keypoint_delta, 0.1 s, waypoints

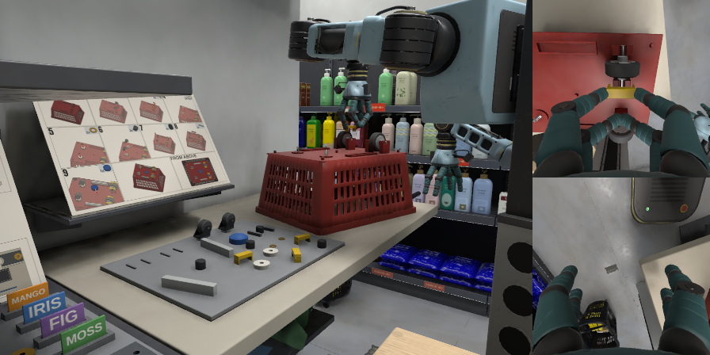R 583 257 1271, 0 100 0, -85 0 -52, 112, tips 19 -66 131, 19 66 131, -19 66 131, -19 -66 131. L 278 45 1234, -1 100 -1, 81 1 58, 30, tips 19 23 130, 19 -23 131, -19 -5 125, -19 5 125. Base. Camera 303, 0 17 99, 100 0 0

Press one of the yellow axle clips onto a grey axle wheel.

R500500500500500501500500501 L499520498491500494514501512t500471488i498545473m500523485r500477485 B500500500
